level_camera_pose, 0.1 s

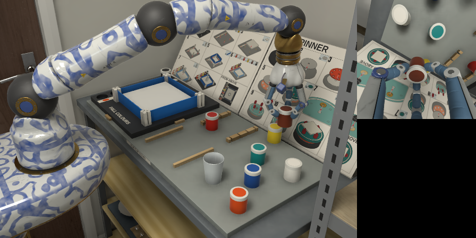R 284 491 903, 9 100 4, -60 3 80, 36, tips 0 -25 146, 23 13 146, -23 14 146. Base. Camera 644, -1 49 87, 100 3 0
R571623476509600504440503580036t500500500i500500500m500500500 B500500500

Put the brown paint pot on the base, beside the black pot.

R563621486508600504436502577022t500513495i485492494m515490493
